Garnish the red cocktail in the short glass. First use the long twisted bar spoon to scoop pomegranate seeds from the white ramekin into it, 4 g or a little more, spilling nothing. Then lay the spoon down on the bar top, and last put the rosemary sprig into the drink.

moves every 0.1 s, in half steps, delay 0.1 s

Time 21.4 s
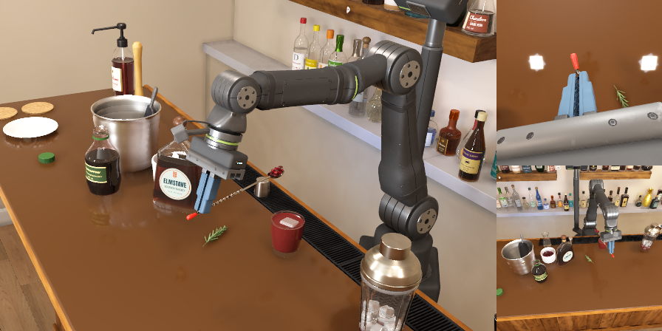C526 R481646496477594476428500570004

R529540461501496498500
R523534469501496498500
R517524475501496498500
R514520480
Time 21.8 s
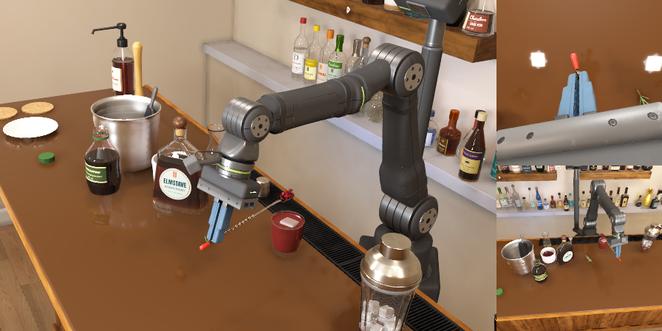C526 R487655487478595476427500568004

R509512487500498500500
R505506494
R502504496
hold
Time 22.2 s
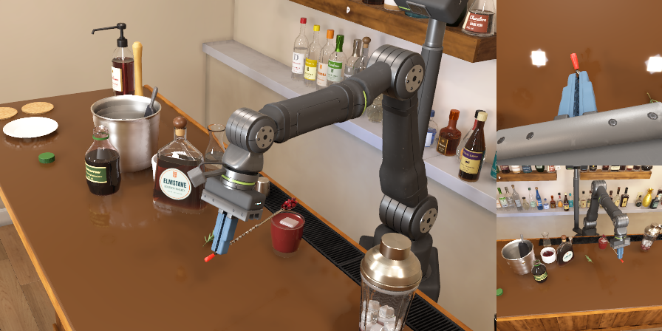C526 R490659484479595476425500567004

R500500500
hold
hold
R495494504503502508500
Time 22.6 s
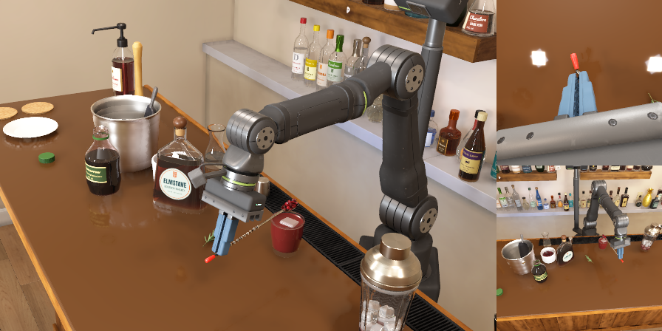C526 R490659484479595476425500567004

R489486508504506518500
R483474511507510535500
R476466517511514548500
R477458522517518556500
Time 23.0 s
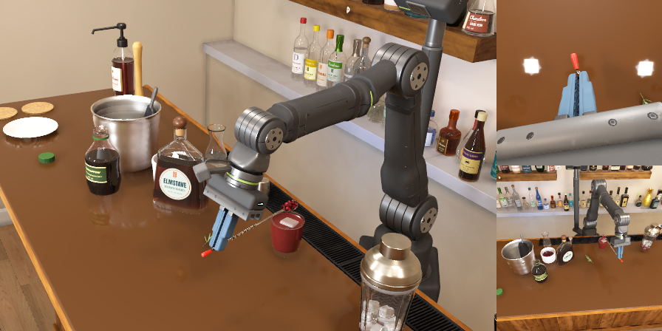C526 R487656485466592480429489569004

R481458524519522555500
R485460526522524554500
R485462529526526549500
R487462529529528549500
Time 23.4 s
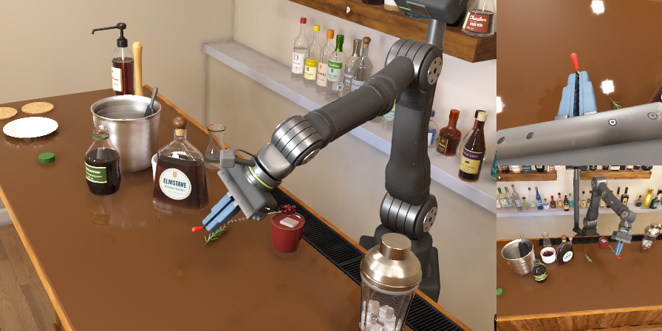C526 R483648491432573499451455574004

R491464527530530547500
R493470523532530543500
R494480520532528534500
R494486520532526530500
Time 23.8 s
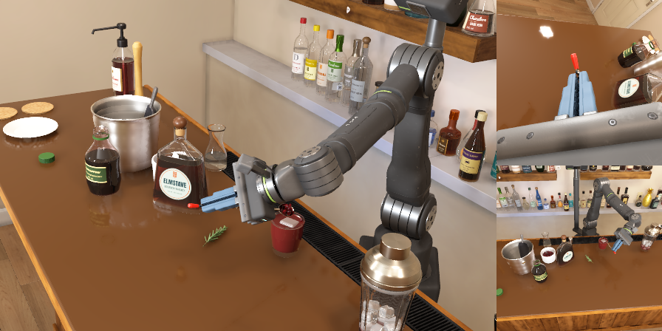C526 R481640496415544528485428568004

R495488518533526528500
R495490515534526526500
R497490514533526524500
R497490514535526524500
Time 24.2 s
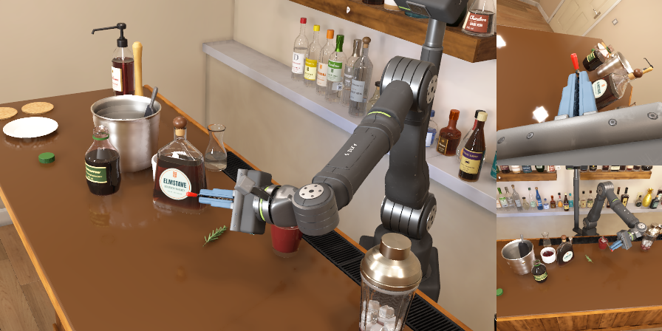C526 R480638500416517552512414549004

R499490511536524525500
R501494507539522524500
R503496504539522524500
R502500501540522523500
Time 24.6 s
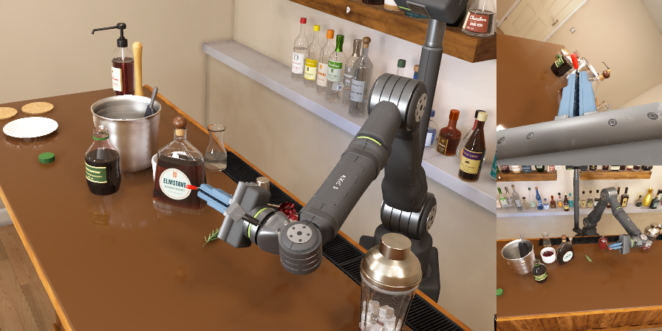C526 R480636503426487566534408521004

R500500500539520520500
R500500500529514515500
R500500500517508511500
R500500500504502502500
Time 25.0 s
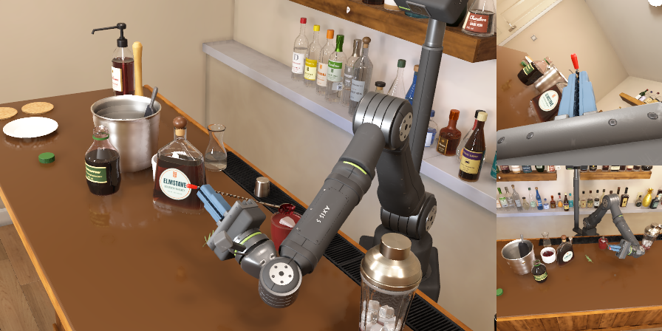C526 R480636503439460568548413492004

R499500502491496495500
R500500500471486485500
R497502501455478475500
R499504497445470467500
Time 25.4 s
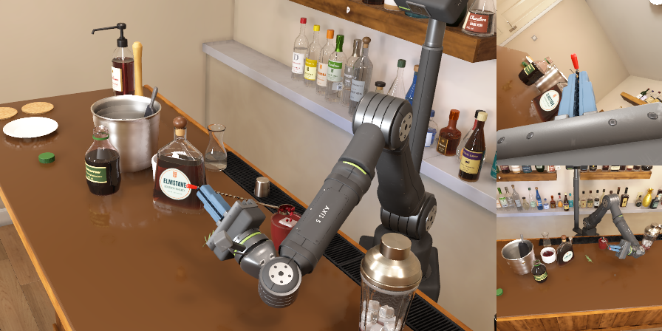C526 R480636503436466569546411498004

R500508491441464461500
R502514483442462459500
R505516478445460458500
R506522471448460456500
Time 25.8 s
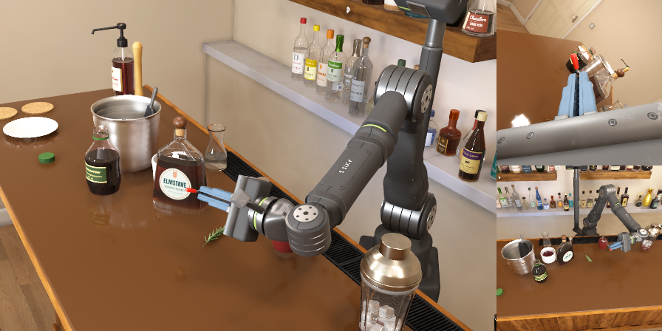C526 R480637501418512556517412544004

R508524471452460453500
R509534469457462449500
R512538468459462443500
R514544464462464438500
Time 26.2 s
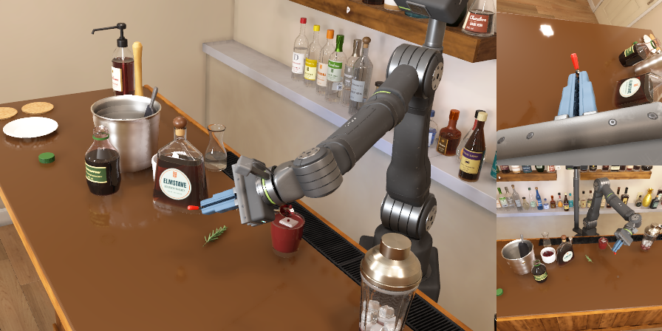C526 R482643495418554520475435571004

R517544466466466438500
R519546467470470435500
R522542471476474436500
R519534476483480449500
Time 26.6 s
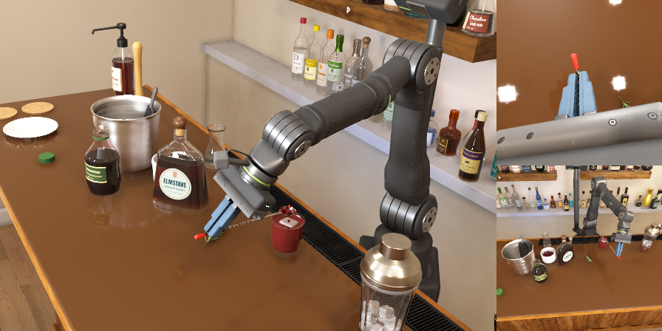C526 R485652487449585485436474573004

R514520485488486467500
R507512495495494484500
R503506499499498493500
hold
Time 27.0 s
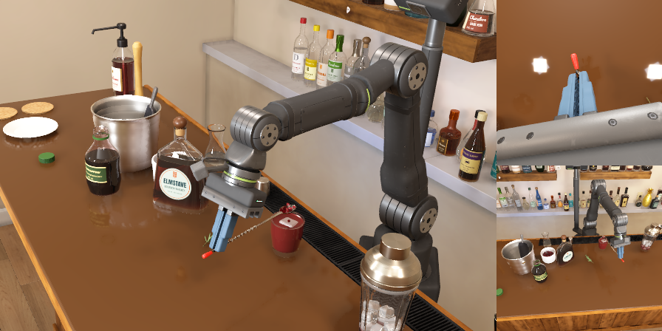C526 R488657483475593472426500567004

R499500502
hold
hold
hold
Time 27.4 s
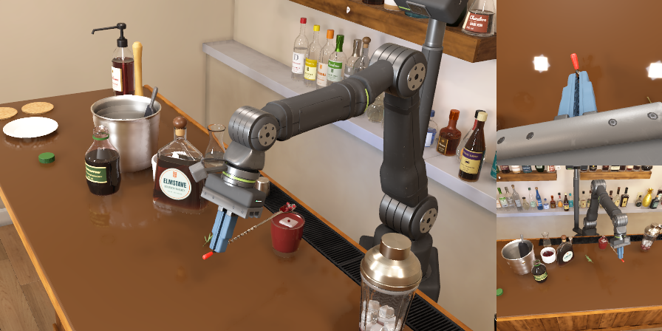C526 R488657483476593472425500567004

hold
hold
hold
hold
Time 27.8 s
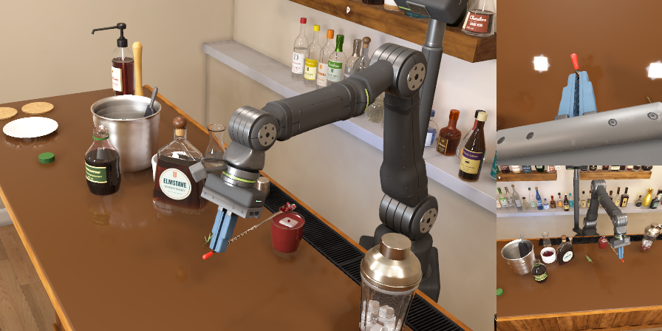C526 R488657483476593472425500567004

hold
hold
hold
hold
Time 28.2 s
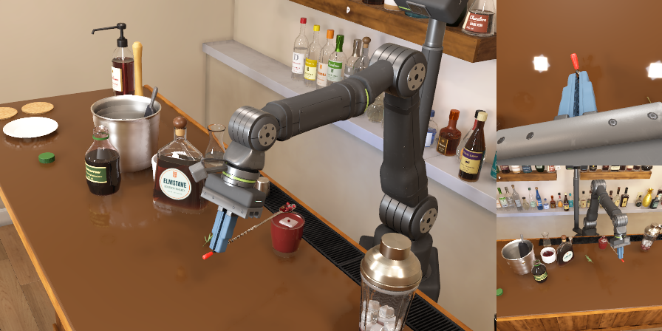C526 R488657483476593473425500567004

hold
hold
hold
hold
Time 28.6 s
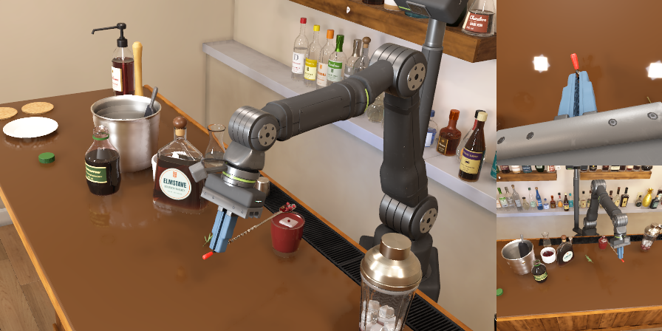C526 R488657483476593473425500567004

hold
hold
R498496504
R495492509499500502500
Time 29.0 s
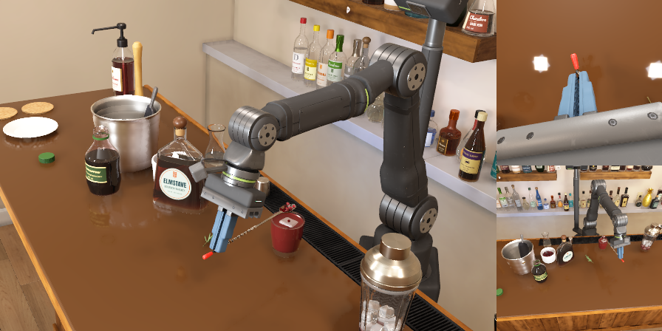C526 R488657483476593473425500567004

R491484518499502502500
R486474527496504503500
R480462539495504504500
R475450553495504506500
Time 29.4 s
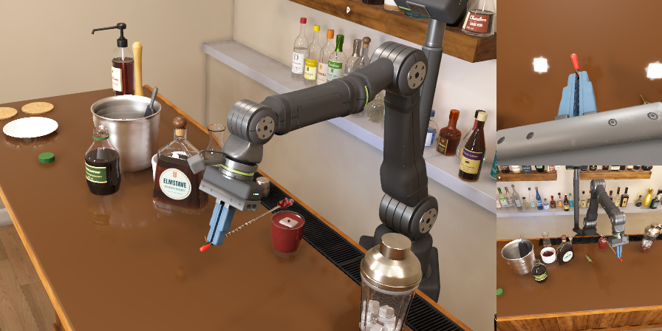C526 R486654487474592472426500568004

R468442562495504506500
R465432572492504507500
R461426581492504507500
R459422585491504509500
